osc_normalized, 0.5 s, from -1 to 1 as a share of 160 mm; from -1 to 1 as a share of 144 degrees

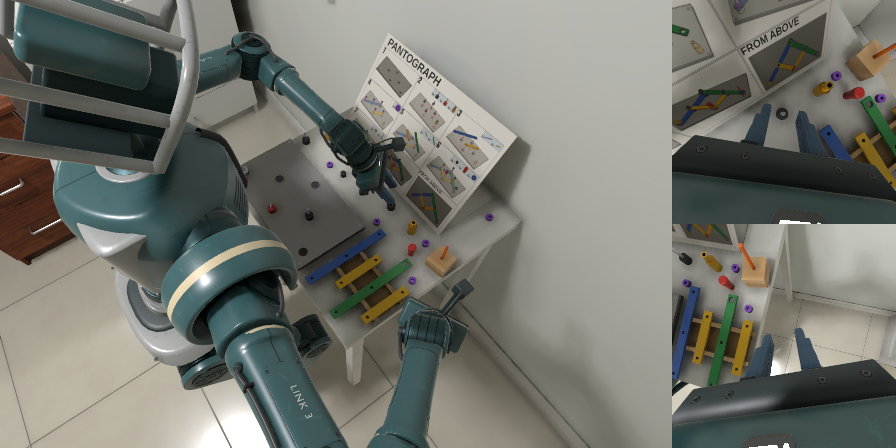R 344 -366 117, 46 20 -86, 42 -91 1, 31. L 478 -61 71, 36 -36 -86, -71 -71 -1, 36. Base. Camera 59 -480 928, 26 43 -87, 82 -57 -4

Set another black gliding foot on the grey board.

[0.000, 0.000, 0.000, 0.000, 0.000, 0.000, 0.44, 0.019, -0.034, -0.275, 0.004, 0.003, 0.004, 0.35, 0.000, 0.000, 0.000]
